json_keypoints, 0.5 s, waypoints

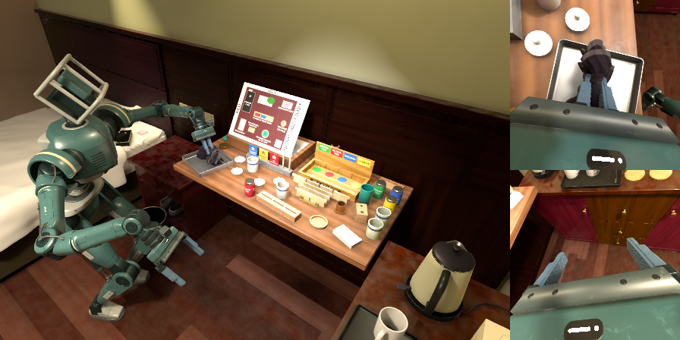R 649 -485 437, 75 -14 -64, -18 -98 1, 110. L 503 289 357, 40 -40 -82, -71 -71 0, 14. Base. Camera 930 -1092 1239, -11 81 -57, 99 14 0
{"right": {"points": [558.2, -468.5, 514.3, 660.1, -421.1, 436.9, 637.2, -549.1, 437.6]}, "left": {"points": [454.7, 337.7, 456.0, 491.1, 277.3, 357.4, 515.0, 301.1, 357.4]}, "base": [0.0, 0.0, 0.000]}

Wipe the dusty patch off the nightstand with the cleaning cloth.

{"right": {"points": [558.4, -468.2, 514.4, 660.3, -420.9, 436.9, 637.4, -548.9, 437.7]}, "left": {"points": [455.0, 338.1, 455.8, 493.3, 279.6, 357.3, 512.8, 298.8, 357.3]}, "base": [-1.6, 0.0, 0.001]}
